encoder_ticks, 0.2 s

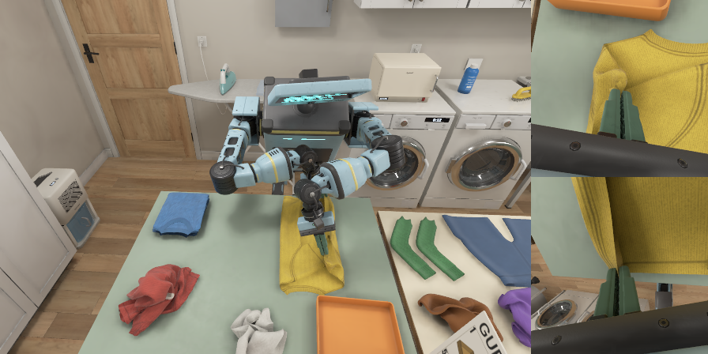R joints 113 12 -84 126 75 -75 114, 311 88 43, 0 43 -90, 0 -90 -43, 3. L joints 137 6 -108 77 80 -87 67, 624 56 78, 38 31 -87, 0 -94 -33, 2. Torso joints 343. Base. Camera 1244 -86 869, -78 -5 -62, -6 100 -1
3336,2187,1090,3485,2907,1200,3346,3,3602,2118,822,2929,2961,1056,2805,2,343,0,0,2048

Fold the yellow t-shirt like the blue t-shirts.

3304,2228,1094,3517,2865,1242,3337,6,3591,2070,813,2886,2954,1037,2802,0,343,0,0,2048
